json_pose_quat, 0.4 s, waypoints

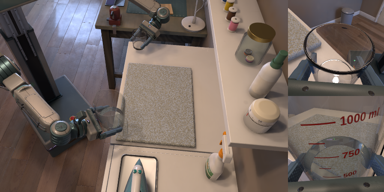R 771 61 107, 16 94 -30, 99 -17 0, 107. L 442 462 68, 2 -90 -43, -100 -3 0, 74. Camera 1216 -183 929, -44 41 -80, 65 76 3
{"right": {"position": [0.771, 0.061, 0.107], "rotation": [0.383, -0.617, -0.518, -0.452], "gripper": 0.107}, "left": {"position": [0.442, 0.462, 0.068], "rotation": [0.372, 0.606, -0.590, 0.382], "gripper": 0.074}}

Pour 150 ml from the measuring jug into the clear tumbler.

{"right": {"position": [0.774, 0.077, 0.111], "rotation": [0.369, -0.612, -0.523, -0.465], "gripper": 0.097}, "left": {"position": [0.471, 0.397, 0.084], "rotation": [0.386, 0.581, -0.615, 0.367], "gripper": 0.064}}
